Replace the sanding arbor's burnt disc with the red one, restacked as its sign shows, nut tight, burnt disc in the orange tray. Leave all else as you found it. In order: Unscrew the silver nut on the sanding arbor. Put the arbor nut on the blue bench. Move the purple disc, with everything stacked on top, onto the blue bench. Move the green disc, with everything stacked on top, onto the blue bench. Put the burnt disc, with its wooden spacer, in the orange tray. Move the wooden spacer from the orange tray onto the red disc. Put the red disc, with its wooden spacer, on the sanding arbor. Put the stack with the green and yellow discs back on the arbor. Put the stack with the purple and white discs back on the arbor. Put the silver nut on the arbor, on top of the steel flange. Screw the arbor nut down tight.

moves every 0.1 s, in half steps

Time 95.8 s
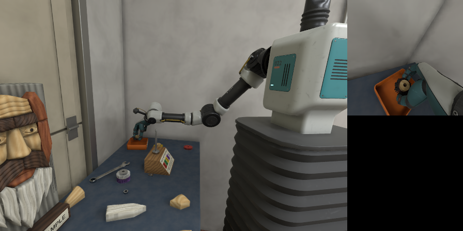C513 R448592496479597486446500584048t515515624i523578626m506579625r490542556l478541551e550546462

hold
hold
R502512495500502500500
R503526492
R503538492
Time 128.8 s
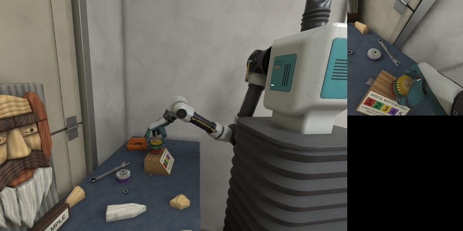C513 R481579439500600500403500522049t515514624i524578625m506578626r490543556l478542550e577563434

hold
hold
R500498500500498500500t500505500i499497500m500498500
Rt499500500i500499500m500499500
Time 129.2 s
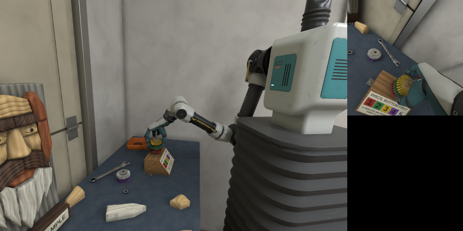C513 R481579439500600500402500522049t515514624i524578625m506578626r490543556l478542550e577563434

R501498497500498500500t500498500i500502500m500502500
R501496497t500496500i500504500m500505500
R501484497t500492500i500510500m500511500r500499502l500499501
R502466499t500494500i500508500r500497503l501498505
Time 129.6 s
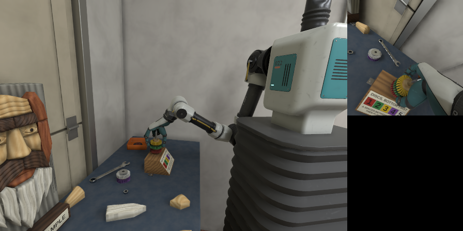C513 R481578439500600500402501521059t515509624i524583625m506583626r490543556l478542551e577563435

R501444497m500505499r500498506l500499504
R501426497r500499504l501498504
R499416498l501499504
R499418498500502500500r500500502l501499504
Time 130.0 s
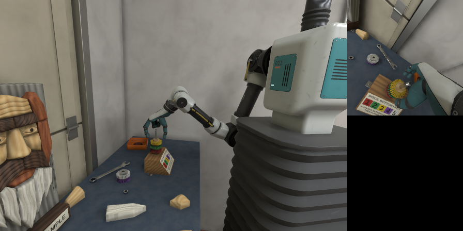C513 R481565439500600500402500521067t515505624i524587625m506588625r490540562l479539556e571561434

R498432496t500501500r500500502
R495452491500500500500r500500502
R486486480500494500500r500500502l500500501
R472516467500488500500r500500502
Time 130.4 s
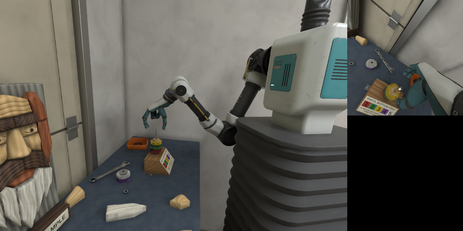C513 R480556438500600499402500521067t515506624i524587625m506588625r490540564l479539559e563559432

R457546450502482499500r500500502
R446558438500478500500
R441568432500474500500
R438570431500474500500
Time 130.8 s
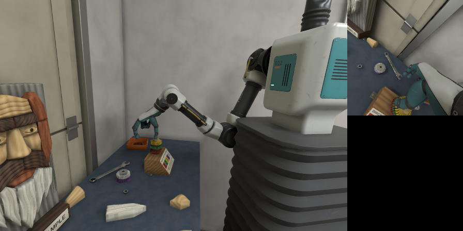C513 R470567427501600500400501507067t515506624i524587625m506588625r490540566l479539559e562558423

R438572431501474502500
R439572432499474503500
R441572433499476503500
R445566440499478503500
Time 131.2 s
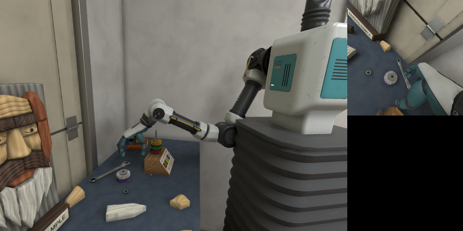C513 R458582414501600500401501489067t515506624i524587625m506588625r490540566l479539559e557555417

R458554452499482503500
R471540465499486503500
R486522480500492500500
hold
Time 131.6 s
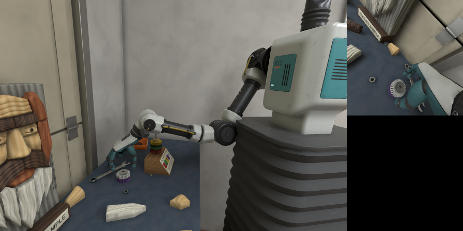C513 R451591407501600500402501479067t515506624i524587625m506588625r490540566l479539559e552552414

hold
hold
hold
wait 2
R500512500501500502500
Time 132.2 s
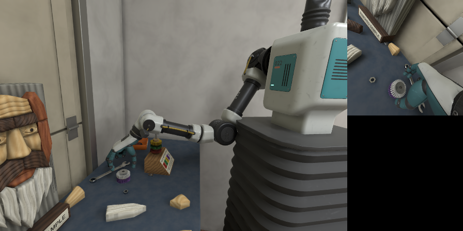C513 R451591407501600500402501479067t515506624i524587625m506588625r490540566l479539559e552552415

R501528502
R503542501
R502546499
R502542499
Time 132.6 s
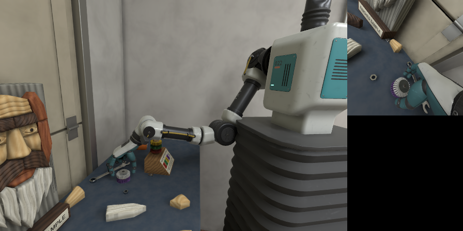C513 R450598407500600500402500479067t515506624i524587625m506588625r490540566l479539559e553553415

R502532499
R504514498
hold
hold
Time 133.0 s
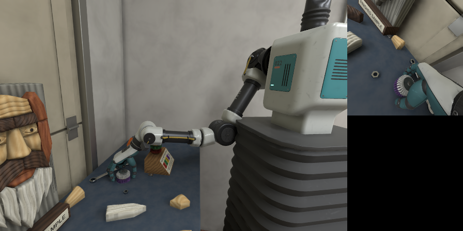C513 R451603407500600500402500479067t515506624i524587625m506588625r490540566l479539559e553553416

R501496497
hold
hold
Rt500512500i500488500m500488500
Rt500504500i500497500m500498500
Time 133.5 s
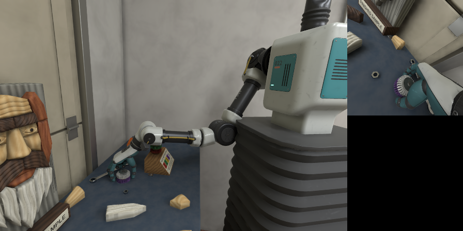C513 R450603407500600500402500479055t515512625i524581625m506582625r490540566l479539559e553553416

Rt500508500i500496500m500497500r500500498l500501498
Rt500503500i500495500m500495500r499500500l501500500
Ri500495500m500495500r500500501l500500501
Rt500499500i500499500m500495500r500500501
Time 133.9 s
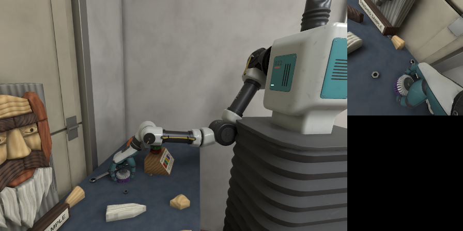C513 R450603407500600500402500479051t515513625i524579625m506579625r490540566l478539560e553553416

Rt500503500i500499500m500500499
Rt500508499i500497500m500498500r500500498l501500498
Rt501512498i499495499m500497499r500500497
Rt501510499r500500497l501500497
R502492499t501510499i499494499m500494499r500500497l501500497
R503482501r500500497
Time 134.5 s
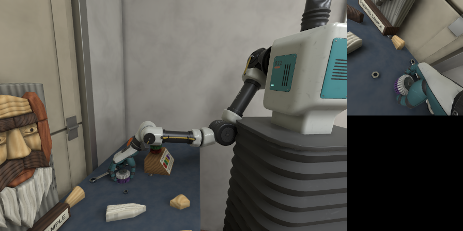C513 R450603407500600500402500479048t515515624i524579625m506579625r490540563l479539557e553553416

R507466505r500500497l500500498
R514450511r500500497l500500498
R523434520
R531422529m500495499r500501497l500501498
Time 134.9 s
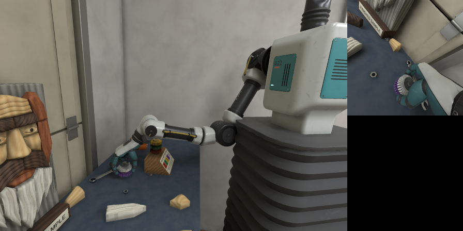C513 R453595409500600500402500479048t515515624i524578625m506579625r490540559l479539554e555554416

R538416535
R539412536
R542414539t500511499r499501499l500501499
R541414540
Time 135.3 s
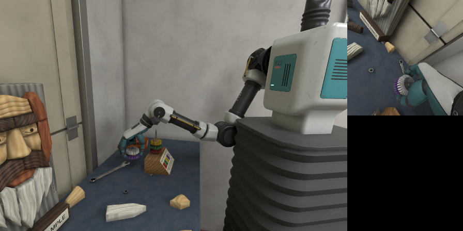C513 R460579417499600500402499479048t515515624i524578625m506579625r490541557l478540552e558556421

R543416541
R544416543r500501499l500501499
R548418545
R548420545
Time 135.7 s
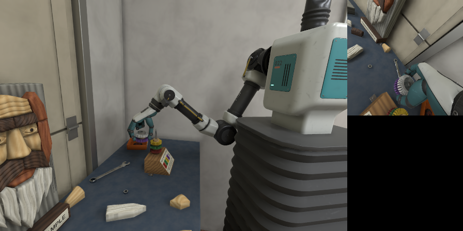C513 R468563425500600500402500479048t515515624i524578625m506579625r490542556l478542551e558557430

R549426547
R549432547
R545452544
R540476538
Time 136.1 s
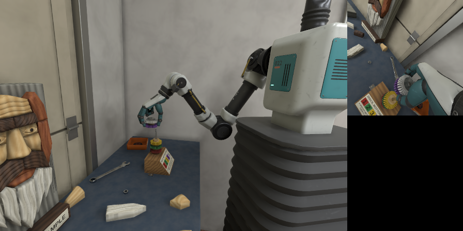C513 R477551435499600500402500479048t515515624i524578625m506579625r490542556l478542551e559556445

R529502526
R518522513
R508526503
hold
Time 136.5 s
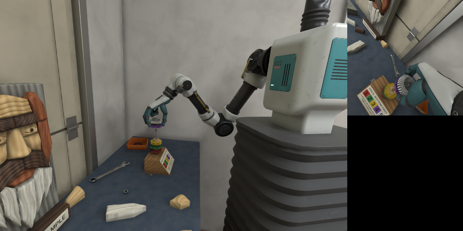C513 R482554439500600500402500479048t515515624i524578625m506579625r490542556l478542551e565556455

R501502497
hold
hold
R501502497
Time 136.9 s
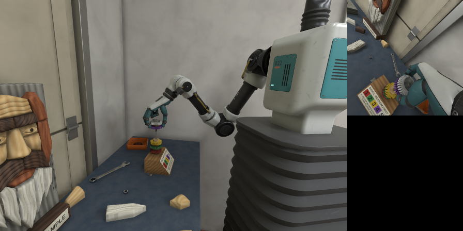C513 R481554439500600500402500479048t515515624i524578625m506579625r490542556l478542551e565556455

R501508497
R501510497
R501508497
R501504497
